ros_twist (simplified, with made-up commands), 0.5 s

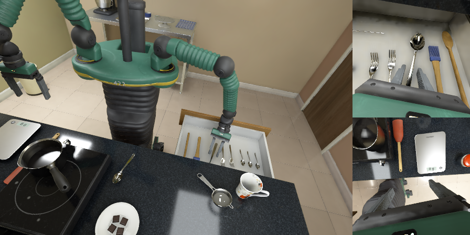R 334 -342 356, 0 0 -100, 0 -100 0, 110. L 310 546 28, 53 -20 -82, -35 -94 0, 37. Base. Camera 934 259 881, -72 4 -69, -4 99 11

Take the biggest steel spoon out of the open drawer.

right_twist: {linear: {x: 0.000, y: 0.000, z: 0.000}, angular: {x: 0.00, y: 0.00, z: 0.00}}
right_gripper: {position: 0.110}
left_twist: {linear: {x: 0.002, y: 0.001, z: -0.013}, angular: {x: 0.00, y: 0.00, z: 0.00}}
left_gripper: {position: 0.037}
cmd_vel: {linear: {x: 0.000, y: 0.000}, angular: {z: 0.000}}
